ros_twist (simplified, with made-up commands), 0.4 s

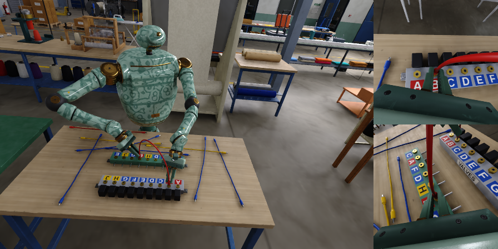R 367 -194 69, 51 50 -70, 71 -70 1, 11. L 617 -112 71, 45 -43 -79, -70 -71 -1, 12. Base. Camera 1209 -423 870, -70 45 -56, 48 87 9

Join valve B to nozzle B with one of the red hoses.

right_twist: {linear: {x: -0.001, y: 0.000, z: -0.035}, angular: {x: 0.00, y: 0.00, z: 0.00}}
right_gripper: {position: 0.000}
left_twist: {linear: {x: 0.000, y: 0.002, z: -0.034}, angular: {x: 0.00, y: 0.00, z: 0.00}}
left_gripper: {position: 0.000}
cmd_vel: {linear: {x: 0.000, y: 0.000}, angular: {z: 0.000}}
